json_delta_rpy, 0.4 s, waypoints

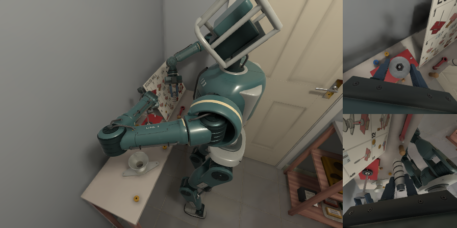R 332 -193 205, -30 49 -82, -86 -52 0, 26. L 437 -2 200, 40 -40 -82, -71 -71 0, 53. Base. Camera 44 593 839, 26 -67 -69, -93 -37 0

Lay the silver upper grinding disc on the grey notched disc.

{"right": {"position": {"x": -0.1, "y": 0.0, "z": 0.8}, "grip": 0.16}, "left": {"position": {"x": 0.3, "y": 0.1, "z": -58.4}, "grip": 0.43}, "base": {"forward": 0.1, "left": 0.0, "turn_left": 0.0}}
